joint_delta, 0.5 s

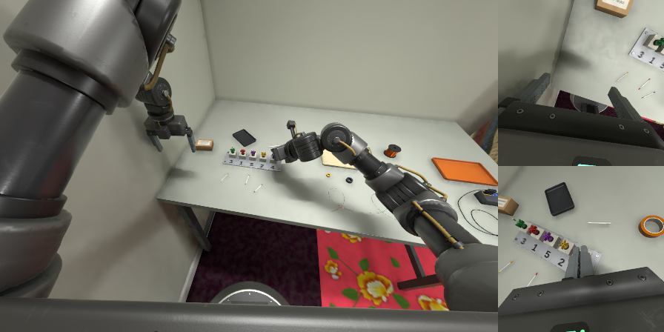R joints 55 25 -52 97 -64 -47 -84, 648 -97 69, 62 33 -72, 47 -88 0, 2. L joints 123 -20 141 94 49 28 -160, 573 269 155, 0 0 -100, 0 -100 0, 110. Torso joints 689. Camera 128 2 582, 65 2 -76, 2 -100 0

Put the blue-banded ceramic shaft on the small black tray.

R549492513516408513586502
